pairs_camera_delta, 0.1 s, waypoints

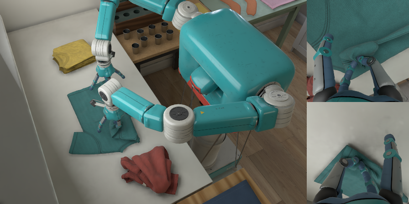R -215 -91 1315, -1 61 79, 46 70 -54, 1, tips 0 -7 123, 79 0 121, 0 7 124, -83 0 119. L -155 90 1164, -1 61 79, -47 -70 54, 1, tips 0 6 124, 75 0 122, 0 -9 124, -84 0 118. Base. Camera 1799, 1 -61 -79

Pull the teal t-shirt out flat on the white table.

R: position x=+2 y=-6 z=-5 grip=-1 thumb thumb_x=+0 thumb_y=+25 thumb_z=-19 index index_x=+0 index_y=+0 index_z=+0 middle middle_x=+0 middle_y=-35 middle_z=-31 ring ring_x=-2 ring_y=+0 ring_z=-2 | L: position x=+5 y=-10 z=-5 rotation rx=+0.0 ry=+0.6 rz=+0.2 grip=-1 thumb thumb_x=+0 thumb_y=-26 thumb_z=-19 index index_x=+0 index_y=+0 index_z=+0 middle middle_x=+0 middle_y=+34 middle_z=-29 ring ring_x=-1 ring_y=+0 ring_z=+0
